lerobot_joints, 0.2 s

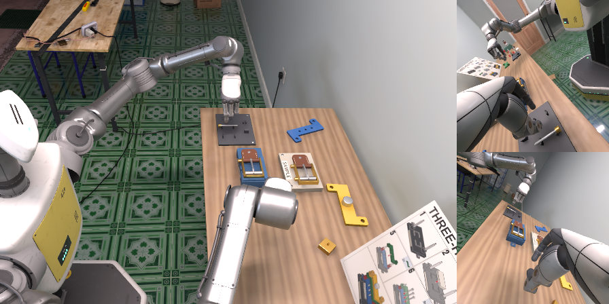R joints 88 46 -57 100 98 -58 1, 652 35 136, 5 16 -98, 29 94 17, 8, tips 17 33 123, 18 68 124, 7 47 80, -11 43 71. L joints 50 82 -20 84 125 -101 -62, 558 487 89, 1 -4 -100, -4 100 -4, 14, tips 15 -30 134, 16 -74 136, 7 -47 79, -11 -43 71. Torso joints 468. Base. Camera 473 -526 870, 8 72 -69, 100 -4 7
{"right_j1.pos": 87.8, "right_j2.pos": 45.7, "right_j3.pos": -56.9, "right_j4.pos": 99.8, "right_j5.pos": 98.1, "right_j6.pos": -58.3, "right_j7.pos": 1.3, "right_grip.pos": 8, "right_thumb_x.pos": 16.8, "right_thumb_y.pos": 33.3, "right_thumb_z.pos": 122.7, "right_index_x.pos": 18.3, "right_index_y.pos": 67.7, "right_index_z.pos": 123.7, "right_middle_x.pos": 7.0, "right_middle_y.pos": 47.1, "right_middle_z.pos": 80.1, "right_ring_x.pos": -10.6, "right_ring_y.pos": 43.3, "right_ring_z.pos": 71.0, "left_j1.pos": 49.8, "left_j2.pos": 81.8, "left_j3.pos": -19.6, "left_j4.pos": 84.2, "left_j5.pos": 125.5, "left_j6.pos": -101.2, "left_j7.pos": -62.0, "left_grip.pos": 14, "left_thumb_x.pos": 15.2, "left_thumb_y.pos": -29.9, "left_thumb_z.pos": 133.9, "left_index_x.pos": 16.4, "left_index_y.pos": -73.7, "left_index_z.pos": 136.3, "left_middle_x.pos": 6.7, "left_middle_y.pos": -47.4, "left_middle_z.pos": 78.5, "left_ring_x.pos": -10.7, "left_ring_y.pos": -43.2, "left_ring_z.pos": 71.0, "t1.pos": 467.6, "forward.pos": 0.0, "left.pos": 0.0, "turn_left.pos": 0.0}

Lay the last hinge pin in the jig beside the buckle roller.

{"right_j1.pos": 87.8, "right_j2.pos": 45.7, "right_j3.pos": -56.9, "right_j4.pos": 99.8, "right_j5.pos": 98.1, "right_j6.pos": -58.4, "right_j7.pos": 1.2, "right_grip.pos": 8, "right_thumb_x.pos": 16.8, "right_thumb_y.pos": 33.9, "right_thumb_z.pos": 122.7, "right_index_x.pos": 18.4, "right_index_y.pos": 67.2, "right_index_z.pos": 123.3, "right_middle_x.pos": 7.0, "right_middle_y.pos": 47.2, "right_middle_z.pos": 80.3, "right_ring_x.pos": -10.6, "right_ring_y.pos": 43.9, "right_ring_z.pos": 70.3, "left_j1.pos": 47.6, "left_j2.pos": 81.9, "left_j3.pos": -19.7, "left_j4.pos": 81.7, "left_j5.pos": 124.2, "left_j6.pos": -102.1, "left_j7.pos": -65.8, "left_grip.pos": 13, "left_thumb_x.pos": 15.1, "left_thumb_y.pos": -30.3, "left_thumb_z.pos": 133.9, "left_index_x.pos": 16.7, "left_index_y.pos": -73.3, "left_index_z.pos": 136.2, "left_middle_x.pos": 6.7, "left_middle_y.pos": -47.5, "left_middle_z.pos": 79.4, "left_ring_x.pos": -10.7, "left_ring_y.pos": -43.2, "left_ring_z.pos": 71.1, "t1.pos": 467.5, "forward.pos": 0.0, "left.pos": 0.0, "turn_left.pos": 0.0}
